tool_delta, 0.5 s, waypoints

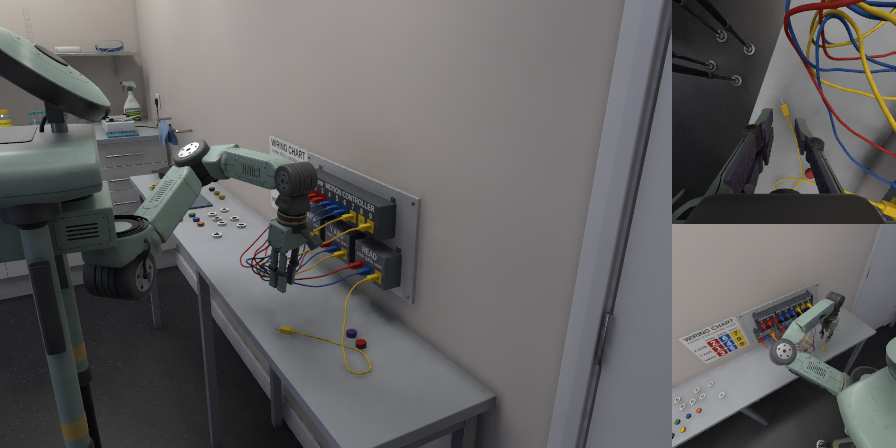R -113 537 1117, -13 99 9, 63 1 77, 28. Base. Camera 678, 0 34 94, 100 -1 0

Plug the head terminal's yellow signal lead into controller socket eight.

R478508527506511466500
